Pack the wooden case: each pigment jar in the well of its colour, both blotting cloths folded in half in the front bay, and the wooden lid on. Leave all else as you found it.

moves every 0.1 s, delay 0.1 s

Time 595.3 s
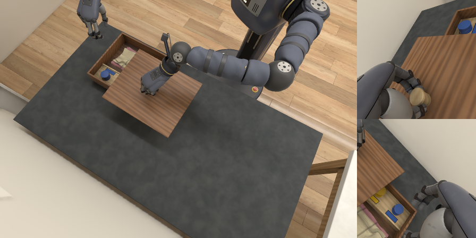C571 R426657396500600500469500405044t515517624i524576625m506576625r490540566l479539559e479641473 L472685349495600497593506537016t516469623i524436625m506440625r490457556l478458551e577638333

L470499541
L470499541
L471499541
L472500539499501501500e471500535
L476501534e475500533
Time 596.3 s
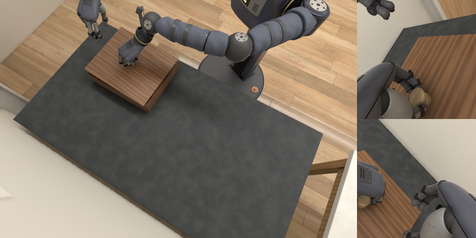C571 R426657396500600500469500405044t515517624i524576625m506576625r490540566l479539559e479641473 L448690382494600496593507536016t515469623i524436625m506440625r490457556l478458551e549641362

hold
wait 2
L501498500
hold
L501497500
hold
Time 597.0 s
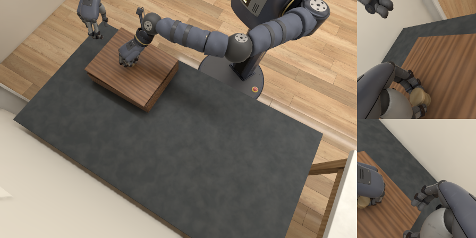C571 R426657396500600500469500405044t515517624i524576625m506576625r490540566l479539559e479641473 L448690382494600496593507536016t515469623i524436625m506440625r490457556l478458551e549641362

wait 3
L501500501
L501501501499499500500
L501501500
L501501501499499500500
L501501501498499501500t502468486i496523490m500511495
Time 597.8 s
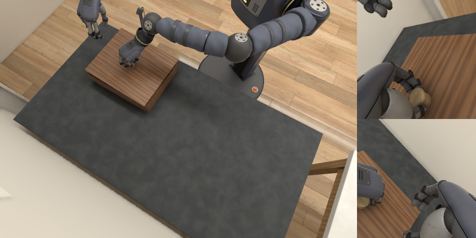C571 R426657396500600500469500405044t515517624i524576625m506576625r490540566l479539559e479641473 L448691382494600495593507537016t515469623i524436625m506440625r490457556l478458551e549641362

L501501502e499506500
L501500501499500500500e499508500
L501501500499499500500
hold
L501501501
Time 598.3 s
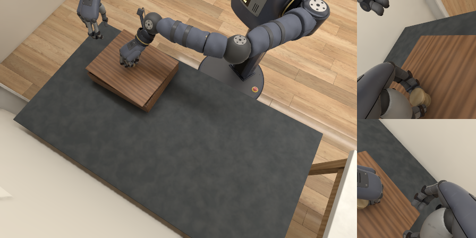C571 R426657395500600500469500405044t515517624i524576625m506576625r490540566l479539559e479641473 L448692382493600493592509538017t515470623i521436625m507440625r490457556l478458551e549643362

L501502500
L501504500
L500504500
L501507500
L501510500
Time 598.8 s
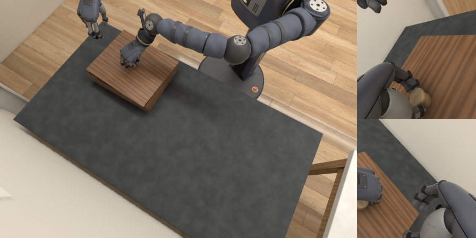C571 R427657396500600500469500405044t515517624i524576625m506576625r490540566l479539559e479641473 L448693382493599492592510538017t515470623i521436625m507440625r490457556l478458551e549644362

L500510500
hold
hold
L500507500
L501503500
L500499500
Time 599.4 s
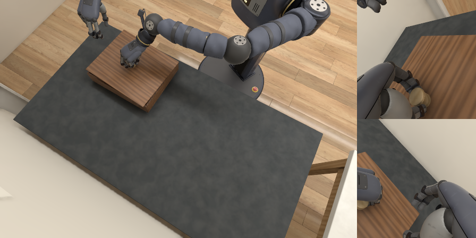C571 R427657396500600500469500405044t515517624i524576625m506576625r490540566l479539559e479642473 L448693382492599492592510538017t514470623i521436625m507440624r490457556l478458551e549644362

L500495500
L501492500
L501490500
hold
hold
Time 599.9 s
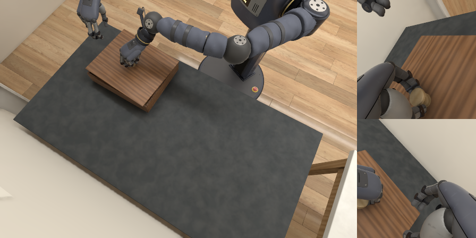C571 R426657396500600500469500405044t515517624i524576625m506576625r490540566l479539559e479641473 L449691382493599493592509538017t514470623i521436625m507440625r490457556l478458551e549643362

hold
hold
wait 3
L500500500500499500500
L500501500500498500500
L500501500500498500500
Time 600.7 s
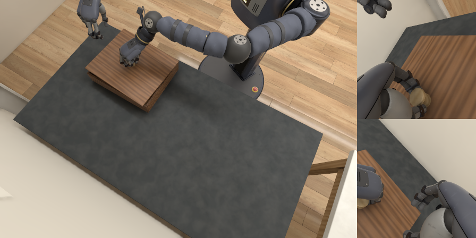C571 R426657395500600500469500405044t515517624i524576625m506576625r490540566l479539559e479641473 L448690382493599493592509539017t514470623i521436625m507440625r490457556l478458551e549643362

L501501500500498501500
L501501500500498501500
L501500499501498500500
L500500500
L500500500500499500500
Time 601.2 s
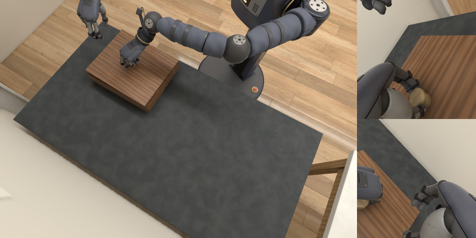C571 R426657396500600500469500405044t515517624i524576625m506576625r490540566l479539559e479641473 L448692382493600493590509542017t514470623i521436625m507440625r490457556l478458551e549644363

L501501500
L501502500
L501504500
L500505500
L500505500
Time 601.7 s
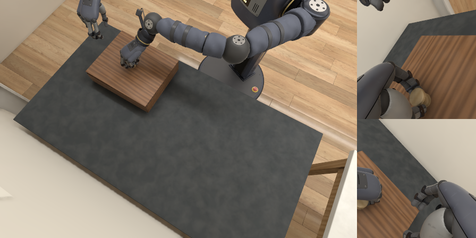C571 R426657396500600500469500405044t515517624i524576625m506576625r490540566l479539559e479641473 L448693382493600493590509543017t514470623i521436625m507440625r490457556l478458551e548645363

L500505501
L501503501
hold
hold
hold
